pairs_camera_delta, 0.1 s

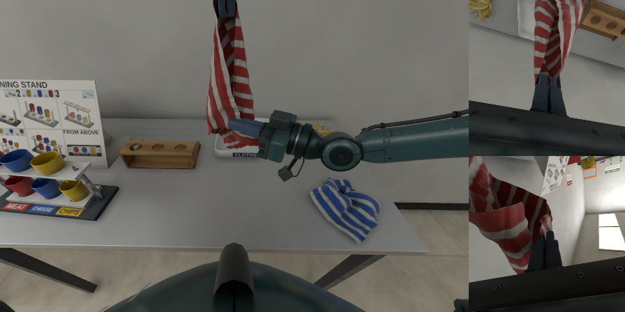R 1 -71 383, -90 -30 31, -43 62 -66, 2. L -12 -234 272, 0 14 99, -100 4 -1, 2. Base. Head 0 43. Camera 478, 0 -73 -68

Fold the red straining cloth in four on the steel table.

R: position x=+7 y=+1 z=-2 rotation rx=-0.4 ry=+2.5 rz=-5.4 grip=-1 | L: position x=-6 y=+7 z=+5 rotation rx=-2.3 ry=-1.2 rz=-3.6 grip=-2
